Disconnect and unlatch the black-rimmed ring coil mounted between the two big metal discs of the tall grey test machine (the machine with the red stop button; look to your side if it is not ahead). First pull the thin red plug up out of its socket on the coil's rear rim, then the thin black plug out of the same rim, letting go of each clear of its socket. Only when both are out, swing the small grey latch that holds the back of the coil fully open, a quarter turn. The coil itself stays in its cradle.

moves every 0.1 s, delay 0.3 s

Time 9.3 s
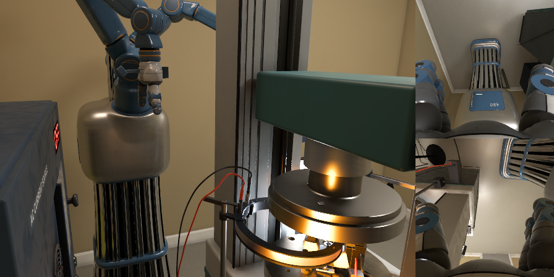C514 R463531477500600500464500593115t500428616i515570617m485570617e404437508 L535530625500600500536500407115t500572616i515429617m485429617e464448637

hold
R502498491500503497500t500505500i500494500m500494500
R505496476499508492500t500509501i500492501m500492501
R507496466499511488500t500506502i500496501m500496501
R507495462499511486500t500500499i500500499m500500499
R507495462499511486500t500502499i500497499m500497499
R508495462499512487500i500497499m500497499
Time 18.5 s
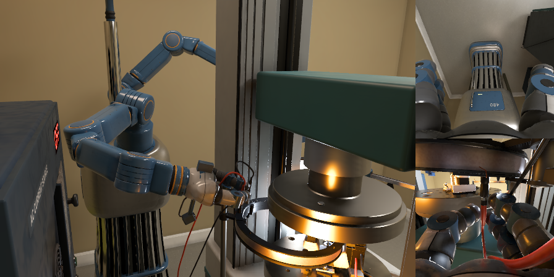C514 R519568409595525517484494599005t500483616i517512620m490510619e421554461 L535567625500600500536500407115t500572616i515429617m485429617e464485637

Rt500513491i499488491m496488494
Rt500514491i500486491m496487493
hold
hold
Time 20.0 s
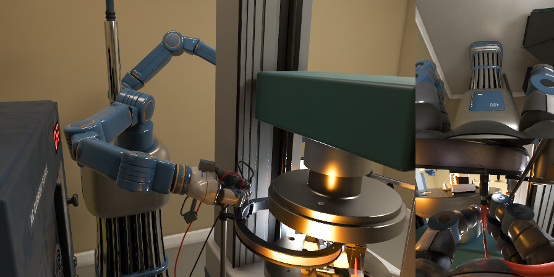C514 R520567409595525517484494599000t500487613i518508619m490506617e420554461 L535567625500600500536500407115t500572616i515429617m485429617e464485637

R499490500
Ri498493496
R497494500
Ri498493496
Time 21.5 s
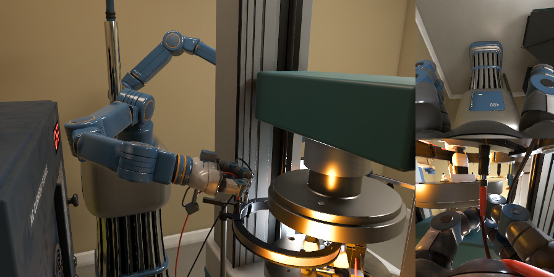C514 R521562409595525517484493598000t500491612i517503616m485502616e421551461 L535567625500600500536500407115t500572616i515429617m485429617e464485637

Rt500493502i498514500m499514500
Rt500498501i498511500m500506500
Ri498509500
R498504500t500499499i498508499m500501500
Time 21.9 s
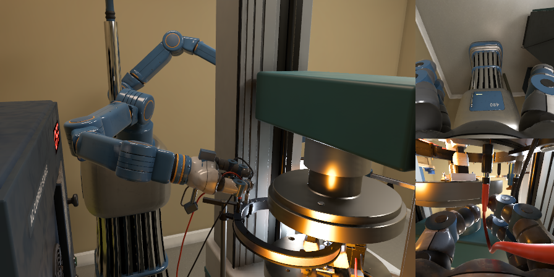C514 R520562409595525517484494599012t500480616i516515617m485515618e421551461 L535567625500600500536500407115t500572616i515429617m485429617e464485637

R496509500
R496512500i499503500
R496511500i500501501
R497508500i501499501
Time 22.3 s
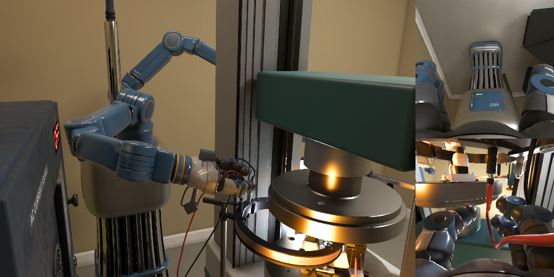C514 R520562409595525517484494599020t500479616i515524617m485520617e421551461 L535567625500600500536500407115t500572616i515429617m485429617e464485637

Ri501498501
Ri501497501
Ri501496501
hold
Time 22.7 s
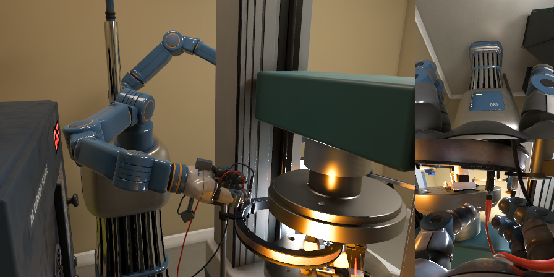C514 R518567409595525517484493599023t500478616i514526617m485520617e420554461 L535567625500600500536500407115t500572616i515429617m485429617e464485637

Ri502496500
R500500500
R500501499
Ri501498500
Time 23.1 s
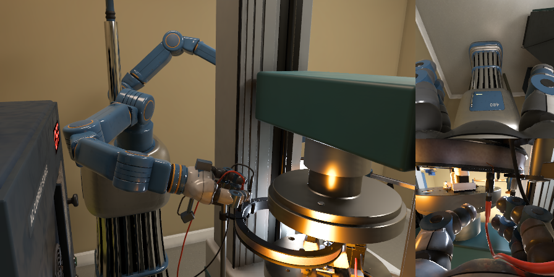C514 R518567409595525517484493599021t500478616i514523618m485520617e420554461 L535567625500600500536500407115t500572616i515429617m485429617e464485637

hold
hold
hold
R500500502
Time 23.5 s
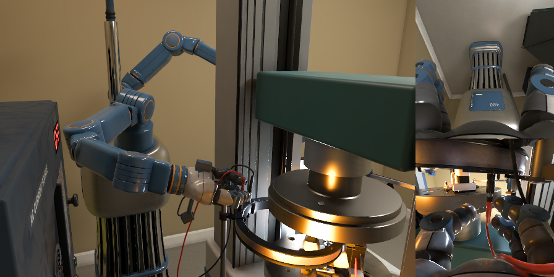C514 R518567408595525517484494599020t500478616i515520618m485520617e420554461 L535567625500600500536500407115t500572616i515429617m485429617e464485637

R499501504t500502500i500496499m500498500
Rt500504500i500494500m500495500
hold
Rt500504500i500495502m500495500
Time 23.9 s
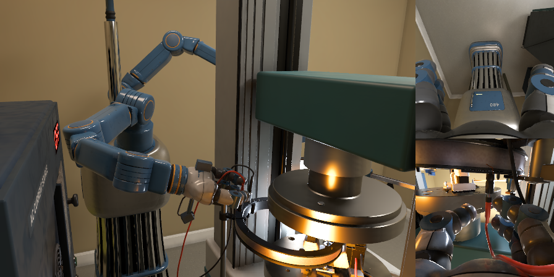C514 R518567409595525517484494599019t500478616i516518617m485520617e419554461 L535567625500600500536500407115t500572616i515429617m485429617e464485637

Rt500504500i500493502m500495500
Rt500504500i500493501m500494503
Rt500505500i500498499m500494502
Rt500505500m500492500
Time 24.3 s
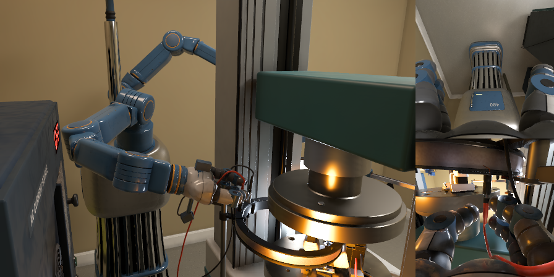C514 R518568410595525517484494599011t500482616i515514619m485516617e419554462 L535567625500600500536500407115t500572616i515429617m485429617e464485637

Rt500505500
Rt500501499i500499499m500497499
Rt500506496i500492498m500492497
Rt500512491i500486495m500486493
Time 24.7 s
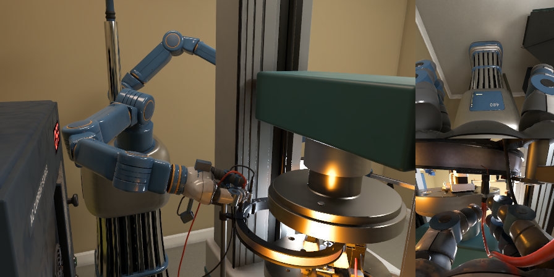C514 R518568409595525517484494599003t500486616i515512619m485511621e419554462 L535567625500600500536500407115t500572616i515429617m485429617e464485637

Rt500516489i500483493m500482491
Rt500514490m500484491
Rt500507495i501489494m500489494
Rt500505497i501493496m500491495
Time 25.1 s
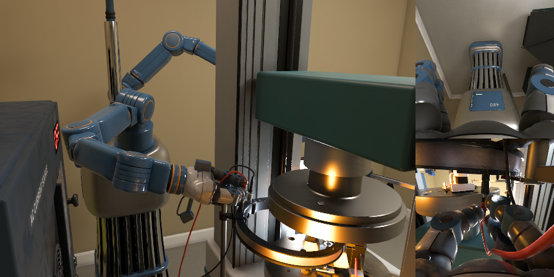C514 R518567410595525517484494599000t500491613i515508619m485508620e419554462 L535567625500600500536500407115t500572616i515429617m485429617e464485637

Rt500503500i500497499m500494497
R501500500t500500501i501500500m500497498
hold
hold
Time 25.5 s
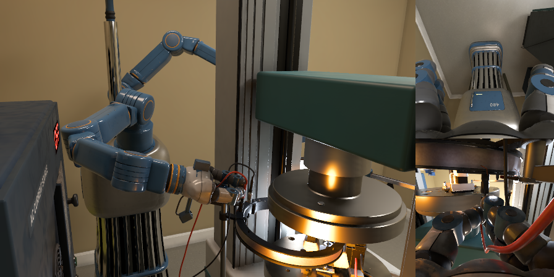C514 R517567410595525517484494599000t500491613i515504618m485508620e419554462 L535567625500600500536500407115t500572616i515429617m485429617e464485637

Rt500501500i500499500m500496498
R500500500
hold
Rm500495498
hold
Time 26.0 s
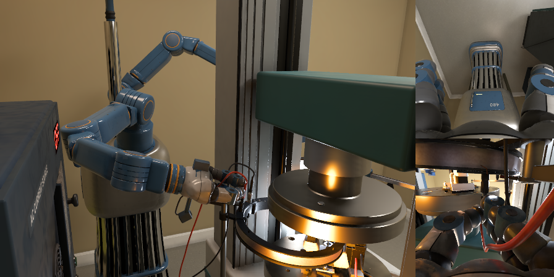C514 R517567410595525517484494599000t500491614i515505618m485508619e418554462 L535567625500600500536500407115t500572616i515429617m485429617e464485637

R500500500
hold
hold
Rt500502499
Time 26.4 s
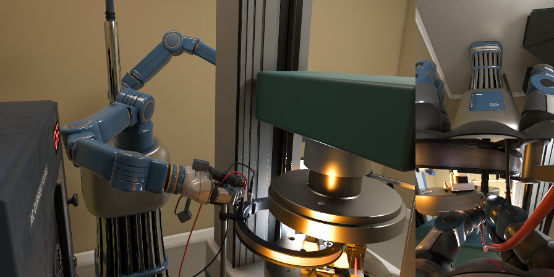C514 R517567410595525517484494599000t500491614i515505618m485507619e418554462 L535567625500600500536500407115t500572616i515429617m485429617e464485637

hold
Rt500501500i500499500m500497499
Rt500496501i500504501m500502500
Rt500491502i500508500m500506499
Rt500490501i500511499m500510499
Rt500490501i500512500m500512499
Rt500494500i500510500m500513499
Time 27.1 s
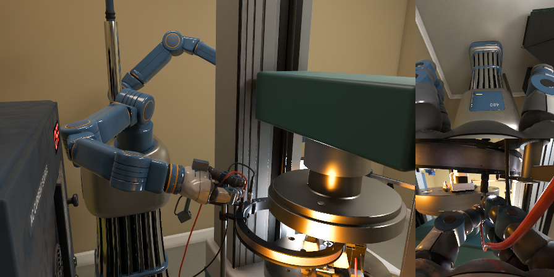C514 R517567410595525517484494599000t500491615i515505618m485507619e418554462 L535567625500600500536500407115t500572616i515429617m485429617e464485637

Rt500497500i500509500m500507499
Ri500507499
R502500501i500507499
R506500501
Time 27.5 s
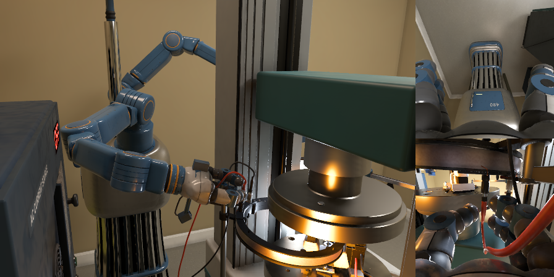C514 R517567409595525517484494599012t500481616i515514618m485517618e418554462 L535567625500600500536500407115t500572616i515429617m485429617e464485637

R507501501i500504501
R504500501
hold
Ri499501501
